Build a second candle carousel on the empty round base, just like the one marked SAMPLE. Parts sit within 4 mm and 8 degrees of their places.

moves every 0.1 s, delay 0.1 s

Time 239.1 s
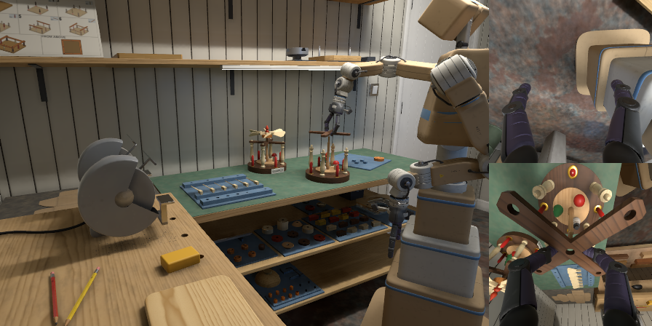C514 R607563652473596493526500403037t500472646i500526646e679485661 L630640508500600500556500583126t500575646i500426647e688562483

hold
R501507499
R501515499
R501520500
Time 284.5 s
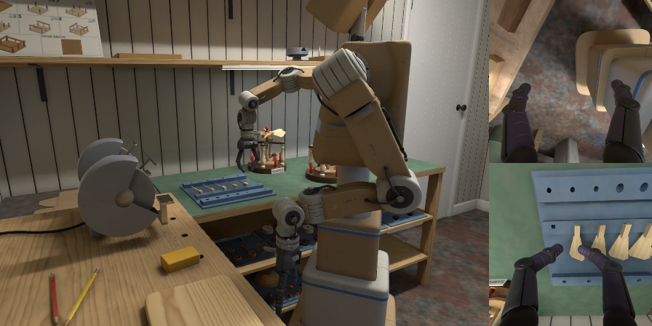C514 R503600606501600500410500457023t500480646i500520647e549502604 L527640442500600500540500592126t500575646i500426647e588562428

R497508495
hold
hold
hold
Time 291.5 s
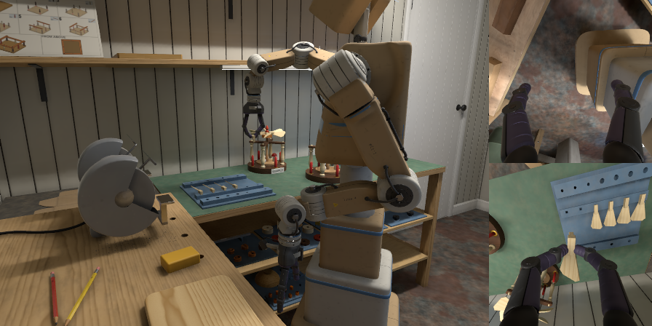C514 R517559618497600504402498481005t500490645i500512646e576474618 L531640451500600500545500589126t500575646i500426647e593562435

B474453456
B473450453
B472449451
B472450452
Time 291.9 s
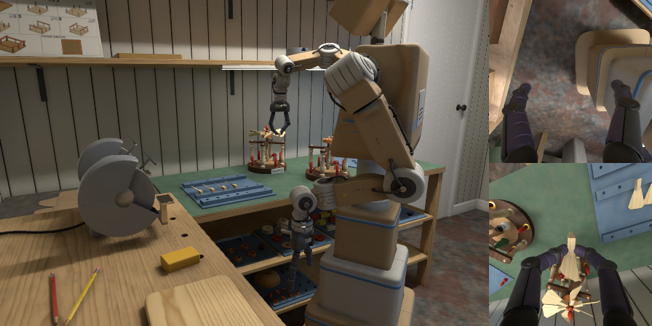C514 R552559639497600504400498494005t500490645i500512646e610474632 L544640472500600500556500583126t500575646i500426647e604562449

B474452455
B477457460
B480463464
B484471472
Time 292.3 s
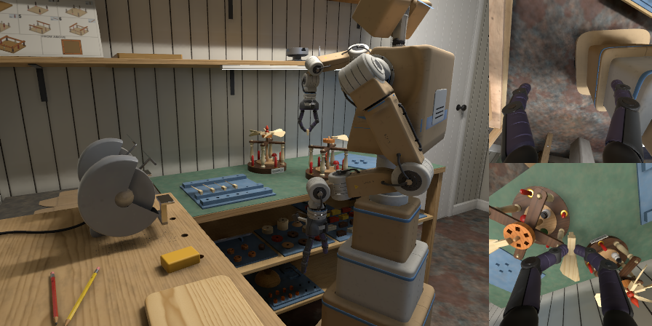C514 R588559655498600504400498506005t500490645i500512646e642474640 L559640490500600500566500575126t500575646i500426647e614562459

B489480481
B494489491
hold
hold
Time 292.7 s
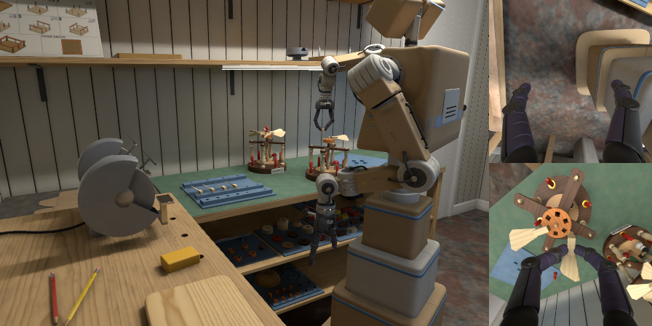C514 R601559659498600504401498511005t500490645i500512646e652475641 L565640496500600500570500572126t500575646i500426647e618562462

hold
hold
hold
hold
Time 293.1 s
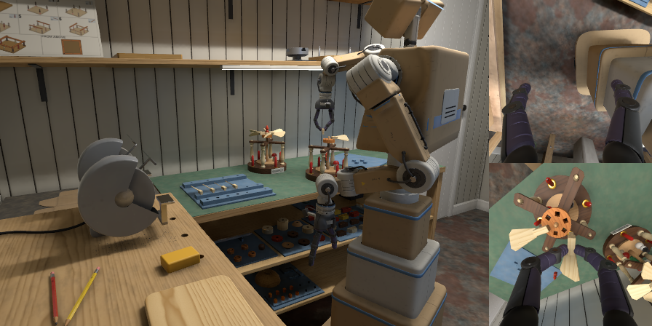C514 R601559659498600504401498511005t500490645i500512646e653474642 L565640496500600500570500572126t500575646i500426647e618562462

hold
R505499500500501500500
R511500502501503500500
R515502502502507501500
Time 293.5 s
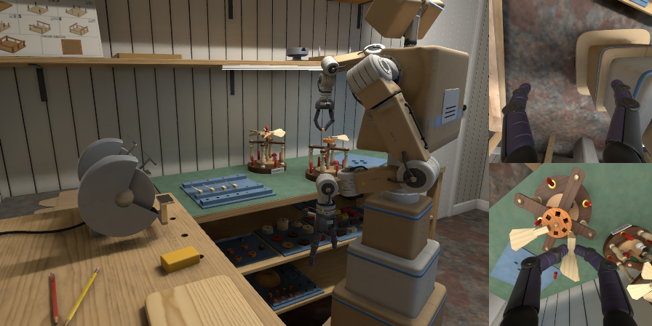C514 R602559660498600504401498512005t500490645i500512646e654475643 L565640496500600500569500572126t500575646i500426647e618562462

R517504501502510501500
R515505499501508501500
R512505497
R506503497500501500500
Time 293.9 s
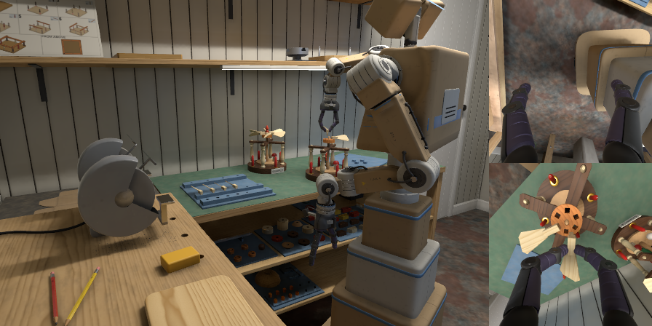C514 R608561660497600507403496523005t500490645i500512646e661476646 L565640496500600500569500572126t500575646i500426647e618562462

hold
hold
hold
R501498499
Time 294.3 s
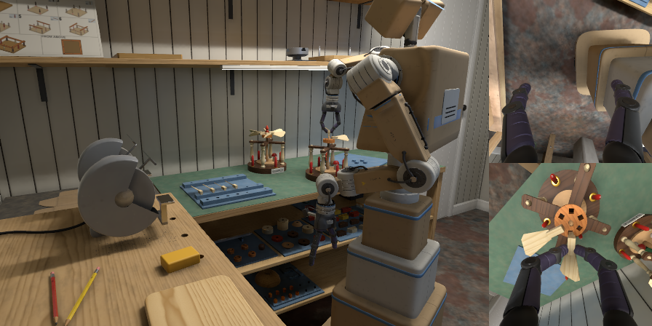C514 R609562660498600507403496523005t500490645i500512646e661476646 L565640496500600500569500572126t500575646i500426647e618562462

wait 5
R501499499
hold
hold
hold
R501501499
R501504500
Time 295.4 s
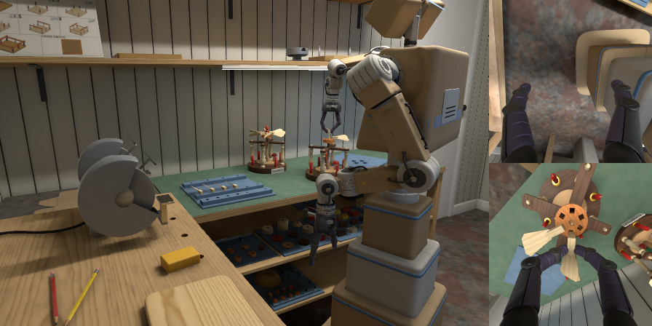C514 R609562660498600507403496523005t500490645i500512646e661476646 L565640496500600500569500572126t500575646i500426647e618562462

R501504500
R501503499
R501502499
R501502499
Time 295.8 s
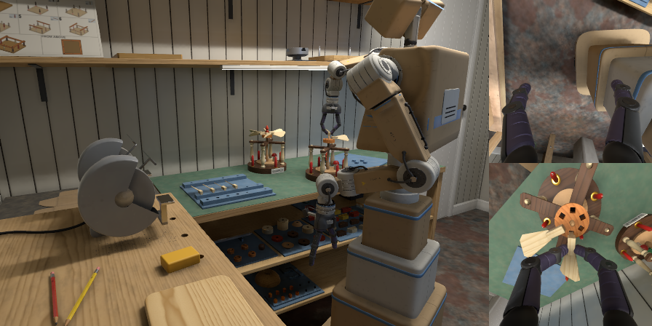C514 R610565660498600507403496523005t500490645i500512646e661478646 L565640496500600500569500572126t500575646i500426647e618562462

R500502499
R500502498
R500501498
hold
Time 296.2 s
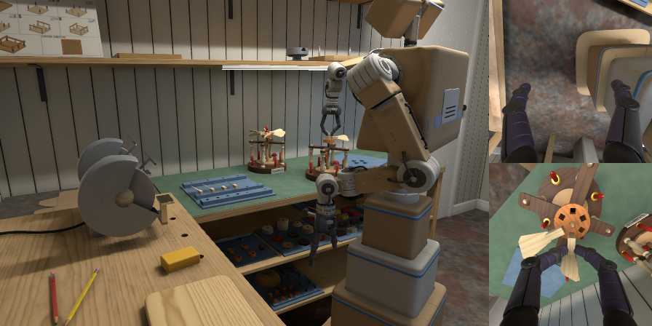C514 R610566660498600507403496523005t500490645i500512646e661478647 L565640496500600500569500572126t500575646i500426647e618562462

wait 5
R501503499
R500507499
R500506499
hold
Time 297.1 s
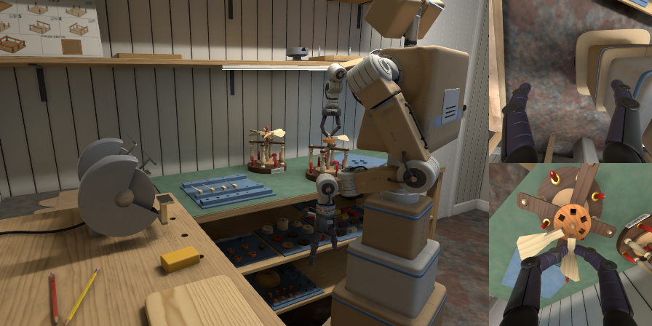C514 R609568660498600507403496523005t500490645i500512646e661480647 L565640496500600500569500572126t500575646i500426647e618562462

hold
hold
Rt500510496i500483493
Rt500499500i500499500
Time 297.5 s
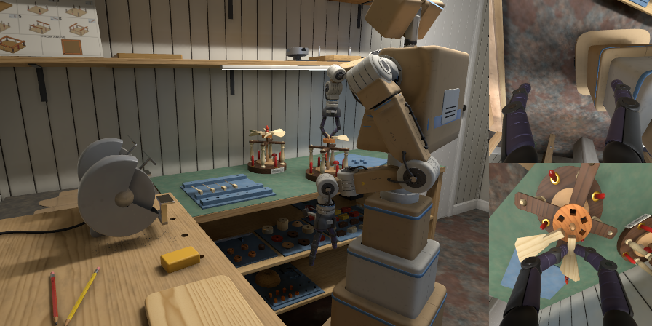C514 R609568660498600507403496523005t500490645i500512646e661480647 L565640496500600500569500572126t500575646i500426647e618562462

Rt500498500i500502500
Rt500496500i500504500
Rt500494500i500506500
Rt500493500i500506500
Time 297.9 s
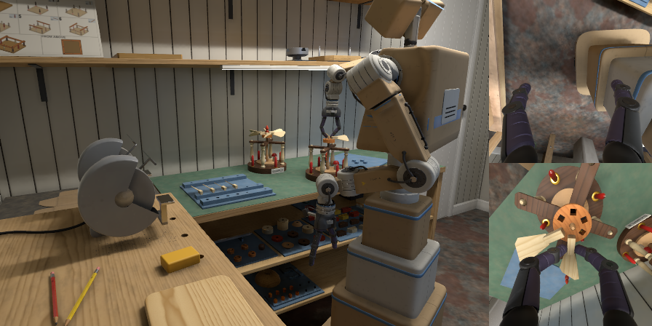C514 R609568660498600507403496523012t500486646i500515647e661480647 L565640496500600500569500572126t500575646i500426647e618562462

Rt500495500i500504500
Rt500498500
R500496499
R500492498
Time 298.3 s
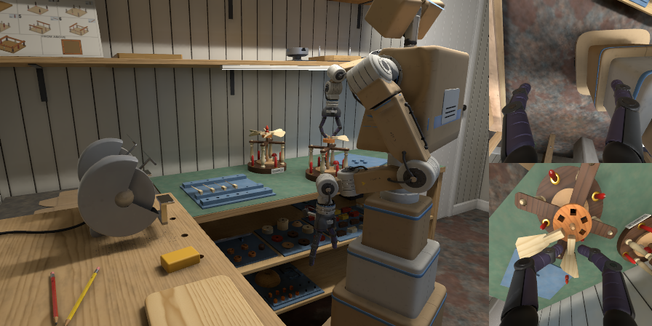C514 R609568660498600507403496523023t500480646i500519647e661480647 L565640496500600500569500572126t500575646i500426647e618562462

R498487498
R496482497500498500500
R495481496499497499500
R495483495
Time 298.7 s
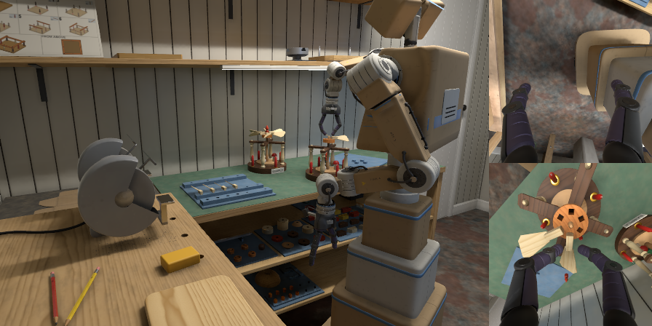C514 R608563660498600506402496521023t500480646i500519647e660477646 L565640496500600500569500572126t500575646i500426647e618562462

R496487496
hold
hold
hold
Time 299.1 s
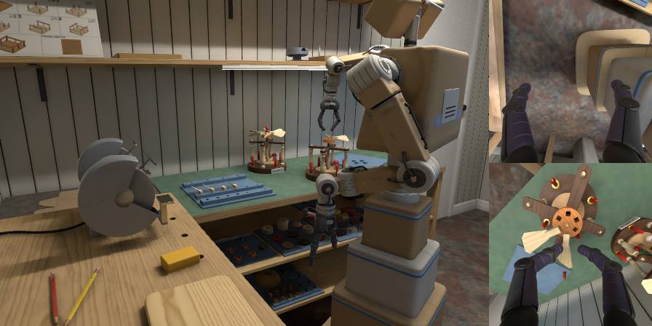C514 R607559659498600506402497520023t500480646i500519647e659475645 L565640496500600500569500572126t500575646i500426647e618562462

B501502503
B505509513
B511519528
R497498497500499500500 B516530543
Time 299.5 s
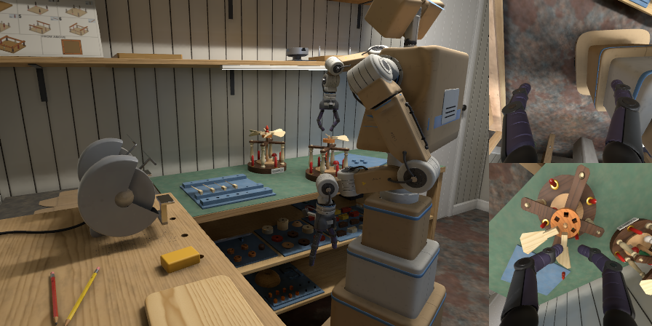C514 R602559658498600505402497518023t500480646i500519647e650475644 L564640494500600499568501574126t500575646i500426647e616562460

R496498497 B520539555
B524546566
B526550572
B528555577
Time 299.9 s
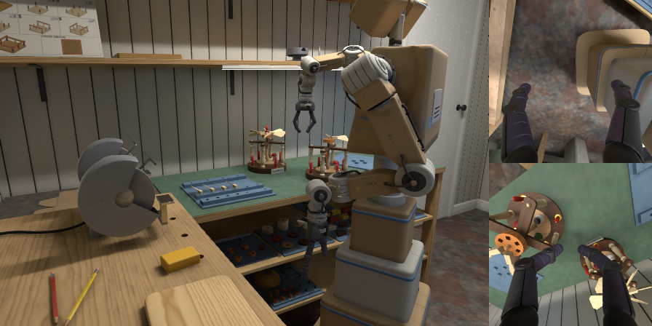C514 R562559643497600505400497501023t500480646i500519647e610475637 L552640475500600500555500584126t500575646i500426647e609562450

B527555576
B527554575
B524548568
B522542560
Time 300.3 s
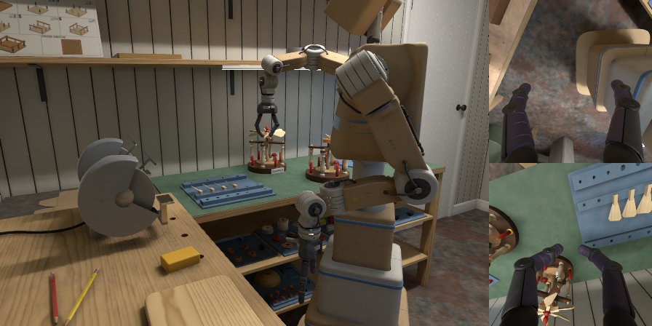C514 R516559615496600504402497480023t500480646i500519647e566475620 L542640449500600500536500593126t500575646i500426647e604562437

B517533548
B512523532
B507513518
hold
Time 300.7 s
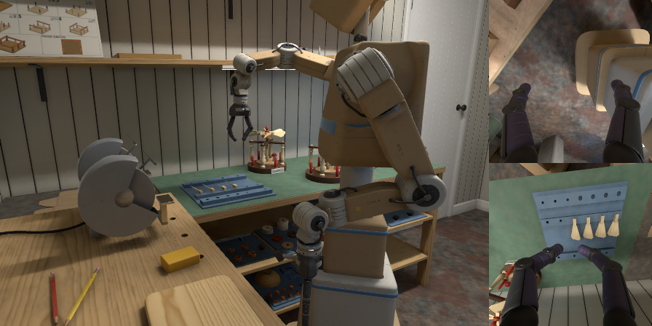C514 R493559594496600504405497468023t500480646i500519647e545475608 L539640432500600500524500597126t500575646i500426647e602562430

hold
hold
hold
hold
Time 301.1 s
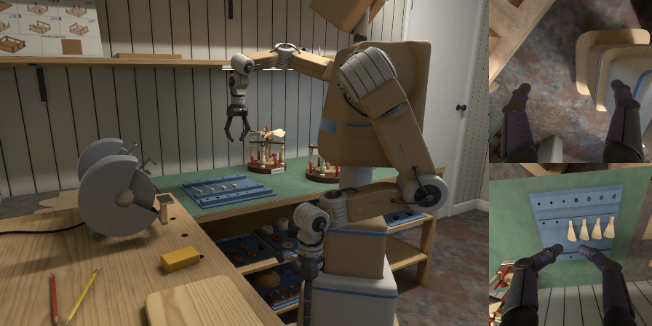C514 R493559594496600504406497467023t500480646i500519647e545475608 L539640432500600500524500597126t500575646i500426647e602562430

hold
hold
R501506500
R500514501e497506499
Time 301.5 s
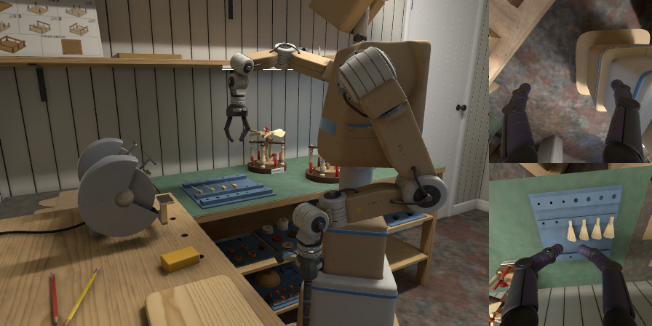C514 R493559594496600504406497467023t500480646i500519647e545476608 L539640432500600500524500597126t500575646i500426647e602562430

R499526502500499500500e494511498
R498534503499497499500e492520499
R498542504499496499500e490526498
R497546505499495499500
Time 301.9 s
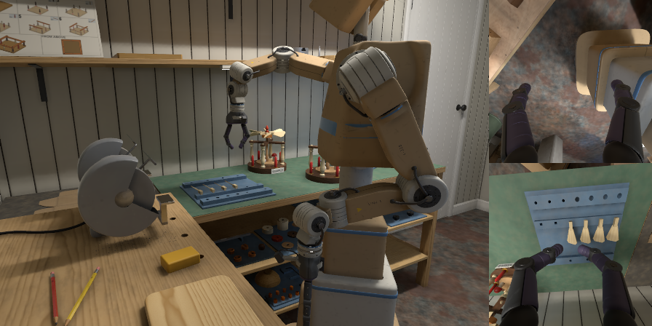C514 R492571595497600503406498465023t500480646i500519647e542483608 L539640432500600500524500597126t500575646i500426647e602562430

R497548505499494499500
R497547504498494499500
R498544504499495499500
R498538503499496500500
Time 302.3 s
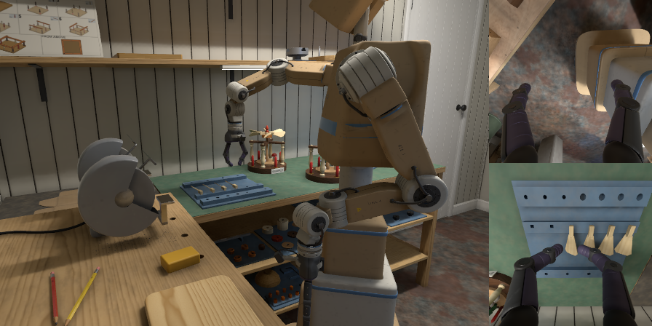C514 R490592597500600500409500458023t500480646i500519647e537496604 L539640432500600500524500597126t500575646i500426647e602562430

R499529502500498500500
R499519501e497522494
R500508500
hold
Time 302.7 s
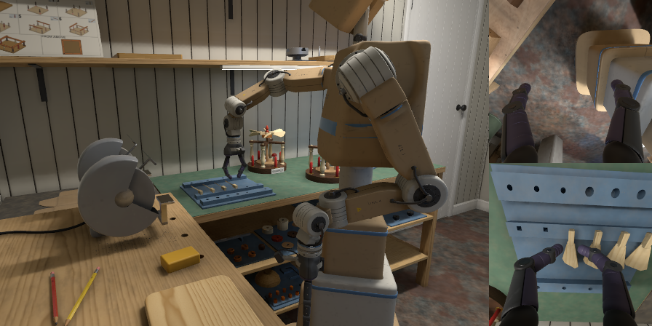C514 R489603598500600500410500455023t500480646i500519647e536504602 L539640432500600500524500597126t500575646i500426647e602562429

hold
hold
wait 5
R500498499
hold
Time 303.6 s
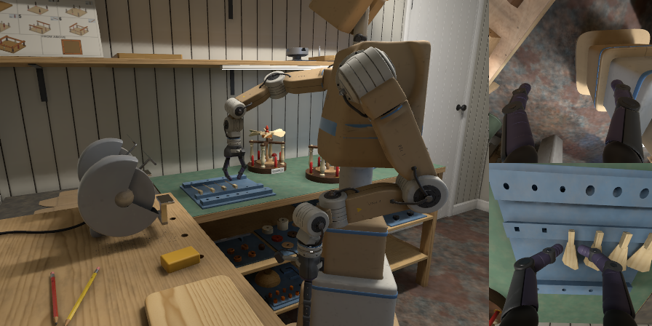C514 R490603599500600500410500455023t500480646i500519647e536504602 L539640432500600500524500597126t500575646i500426647e602562429

hold
hold
R501507499
R500515499
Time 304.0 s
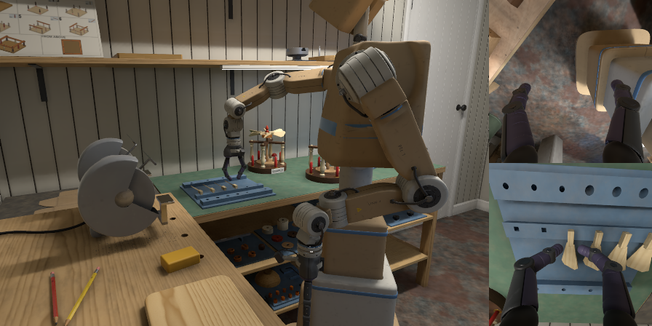C514 R489603598500600500410500455023t500480646i500519647e536505602 L539640432500600500524500597126t500575646i500426647e602562429

R500518499
R500516499
R501510499
hold
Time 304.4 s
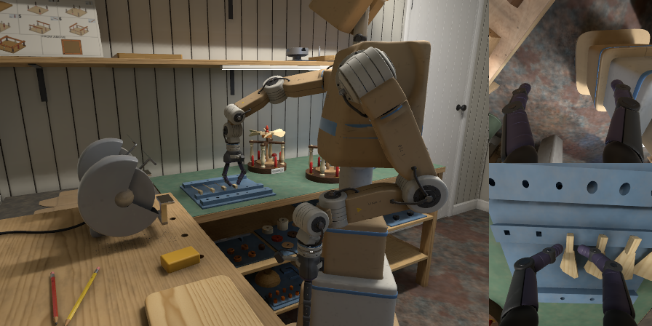C514 R489611598500600500410500455023t500480646i500519647e535510599 L539640432500600500524500597126t500575646i500426647e602562429

hold
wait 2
R502499500t500504500i500495500
R502499501
Rt500504500
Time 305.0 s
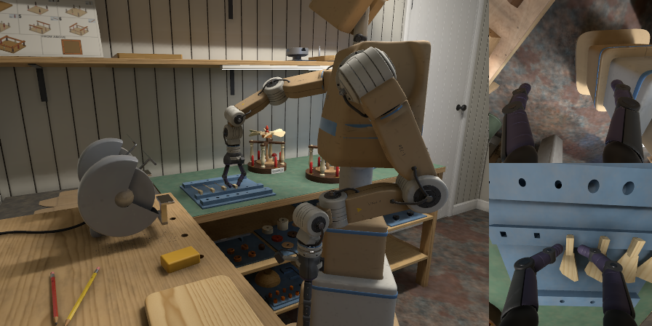C514 R489611598500600500410500455019t500482646i500518647e535510599 L539640432500600500524500597126t500575646i500426647e602562429

Rt500504500i500495500
Rt500504500i500495500
Rt500504500i500495500
Rt500499500i500498500
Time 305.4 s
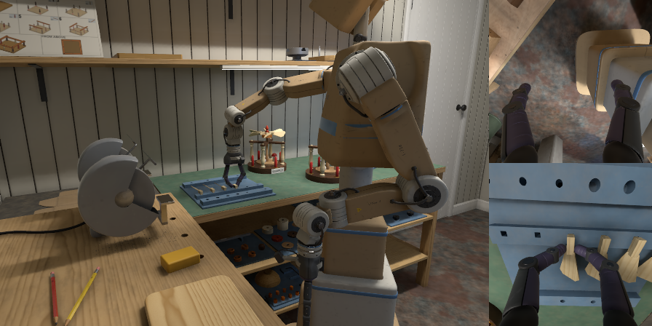C514 R489611599500600500410500455010t500486646i500513647e535510599 L539640432500600500524500597126t500575646i500426647e602562429

Rt500507497i500488495
Rt500516492i500475487
Rt500524487i500467479
Ri500468481
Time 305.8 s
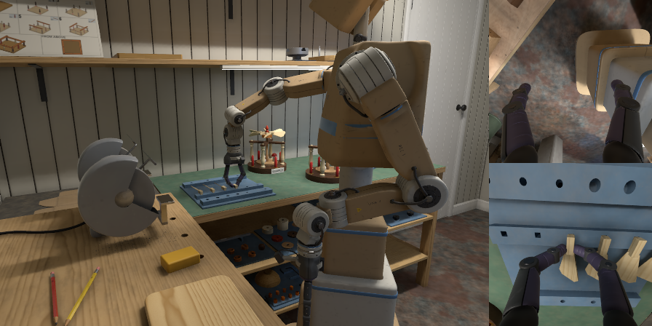C514 R489611599500600500410500455006t500488645i500511646e535511599 L539640432500600500524500597126t500575646i500426647e602562429

Ri500468481
hold
R501497499
R501493499
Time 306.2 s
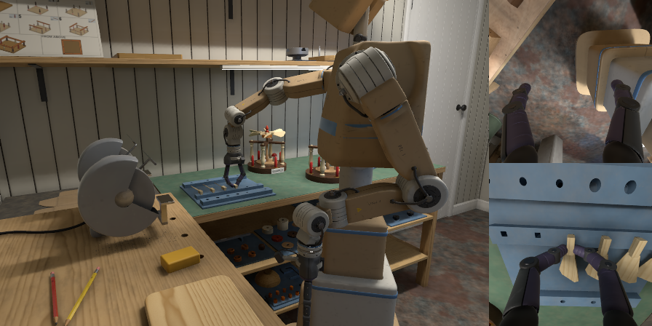C514 R489611599500600500410500455005t500488645i500510646e535510599 L539640432500600500524500597126t500575646i500426647e602562429

R501489499
R502486500
R502484500
R501481499
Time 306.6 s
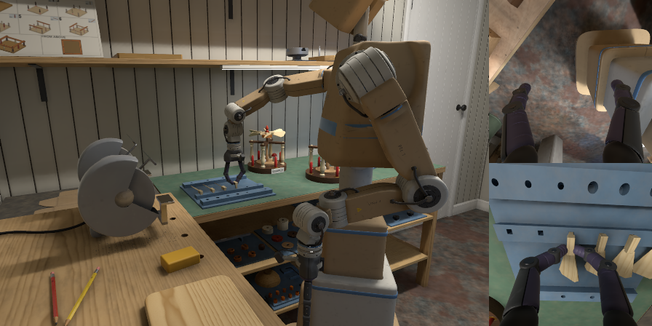C514 R489607599500600500410500455005t500488645i500510646e536507601 L539640432500600500524500597126t500575646i500426647e602562429

R501482499
R501488499
hold
hold
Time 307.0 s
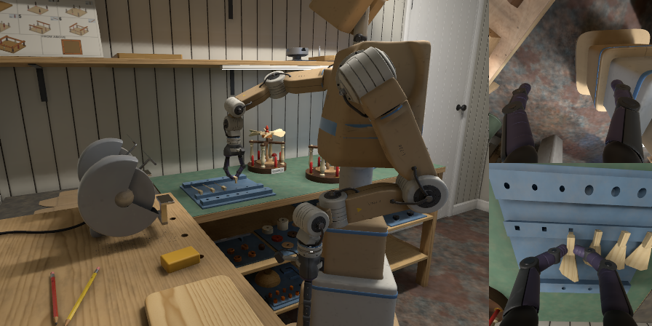C514 R489602599500600500410500455005t500488645i500510646e536504603 L539640432500600500524500597126t500575646i500426647e602562429

R501498500
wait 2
R501489499
R501479498500499500500
R501465497500494500500
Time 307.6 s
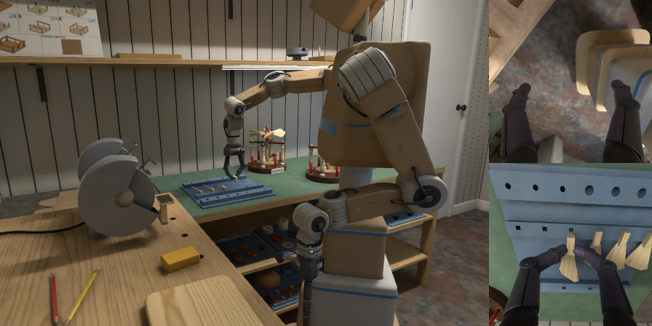C514 R489600599500600500410500455005t500488645i500510646e537501604 L539640432500600500524500597126t500575646i500426647e602562429

R502454496500489500500
R503446494501484501500e506462505
R505443492501480501500e507458502
R506443491501478500500
